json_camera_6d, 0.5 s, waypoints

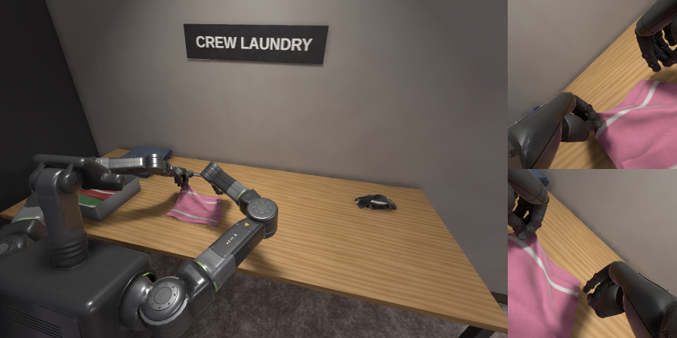R -167 113 1102, -1 81 59, 11 -58 81, 0, tips 13 44 121, 26 55 127, 2 52 126, -12 53 122, -28 55 109. L -348 85 1141, 2 81 58, -40 54 -74, 0, tips 17 -59 117, 26 -47 123, 4 -50 123, -13 -48 122, -28 -49 109. Base. Camera 733, 2 -87 -50
{"right": {"position": [-0.167, 0.113, 1.102], "rotation": [-0.994, -0.072, 0.087, 0.113, -0.582, 0.805], "gripper": 0.000, "thumb": [0.013, 0.044, 0.121], "index": [0.026, 0.055, 0.127], "middle": [0.002, 0.052, 0.126], "ring": [-0.012, 0.053, 0.122], "little": [-0.028, 0.055, 0.109]}, "left": {"position": [-0.348, 0.085, 1.141], "rotation": [0.917, 0.216, -0.335, -0.398, 0.540, -0.742], "gripper": 0.000, "thumb": [0.017, -0.059, 0.117], "index": [0.026, -0.047, 0.123], "middle": [0.004, -0.050, 0.123], "ring": [-0.013, -0.048, 0.122], "little": [-0.028, -0.049, 0.109]}, "base": [0.000, 0.000, 0.000]}

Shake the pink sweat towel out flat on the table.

{"right": {"position": [-0.172, 0.113, 1.116], "rotation": [-0.999, -0.043, 0.033, 0.052, -0.563, 0.825], "gripper": 0.022, "thumb": [0.012, 0.028, 0.124], "index": [0.023, 0.065, 0.126], "middle": [0.004, 0.064, 0.126], "ring": [-0.012, 0.065, 0.122], "little": [-0.028, 0.067, 0.109]}, "left": {"position": [-0.348, 0.085, 1.141], "rotation": [0.917, 0.216, -0.335, -0.398, 0.540, -0.742], "gripper": 0.000, "thumb": [0.019, -0.071, 0.109], "index": [0.020, -0.037, 0.118], "middle": [0.005, -0.044, 0.120], "ring": [-0.013, -0.048, 0.122], "little": [-0.028, -0.049, 0.109]}, "base": [0.000, 0.000, 0.000]}
